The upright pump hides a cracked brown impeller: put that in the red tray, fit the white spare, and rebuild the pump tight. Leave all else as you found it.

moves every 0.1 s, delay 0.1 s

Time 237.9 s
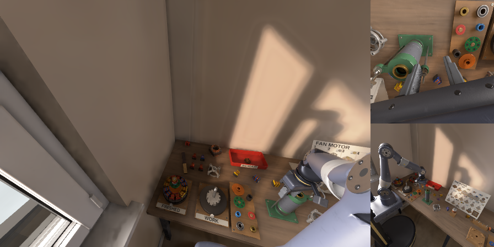C536 R607644312500600501401500486043e560535262

R491499511499487500500
R496499515500487500500
R502500514501487500500
R508500509500487500500
R513500503500488500500
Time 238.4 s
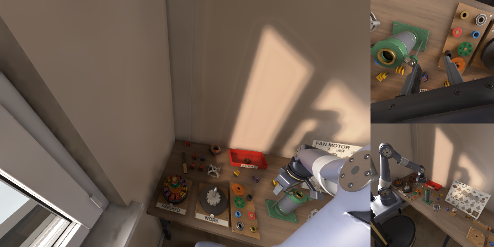C536 R604644317500600500406500465042e561535265

R516500497500488500500
R516500490500487500500
R513500484500487500500
R508500480500488500500
R502500481500488500500
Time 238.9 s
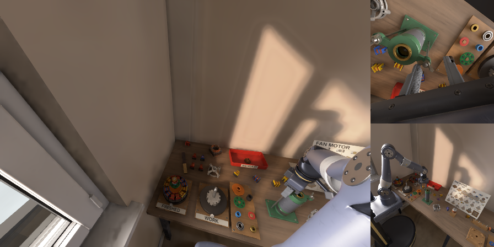C536 R612644313500600500419499442042e564536264

R495500486500487500500
R490500491500487499500
R494500496500490500500
R507499502
R517499510
